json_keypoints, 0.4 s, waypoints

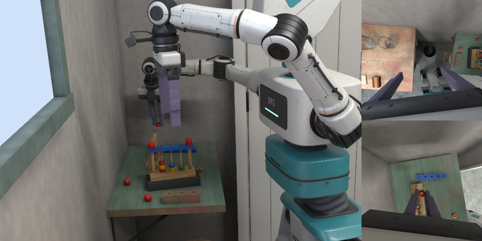R 390 -675 158, -9 -15 -98, -86 51 0, 22. L 474 121 415, 0 0 -100, 0 -100 0, 128. Base. Camera 674 1291 750, -18 -94 -28, -98 21 -6
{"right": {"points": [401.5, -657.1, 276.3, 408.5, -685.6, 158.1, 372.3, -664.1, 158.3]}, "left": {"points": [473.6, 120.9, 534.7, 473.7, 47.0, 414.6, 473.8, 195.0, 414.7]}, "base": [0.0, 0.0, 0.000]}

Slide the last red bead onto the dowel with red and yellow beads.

{"right": {"points": [426.1, -645.5, 274.3, 423.8, -668.4, 156.1, 406.3, -658.1, 156.2]}, "left": {"points": [473.4, 121.0, 534.6, 473.4, 46.9, 414.6, 473.5, 194.9, 414.6]}, "base": [-0.1, 0.1, 0.000]}
